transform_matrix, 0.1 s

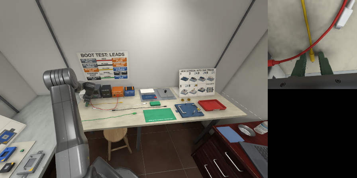R 601 -358 16, 32 25 -92, -62 79 0, 27. Base. Camera -122 -76 667, 42 -68 -60, -85 -53 0
matrix: -0.722 -0.616 0.315 0.601 -0.562 0.788 0.251 -0.358 -0.403 0.004 -0.915 0.016; gripper: 0.027
base: 0.000 0.000 0.000

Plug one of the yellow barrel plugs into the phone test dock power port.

matrix: -0.723 -0.615 0.315 0.601 -0.561 0.789 0.251 -0.358 -0.403 0.004 -0.915 0.016; gripper: 0.000
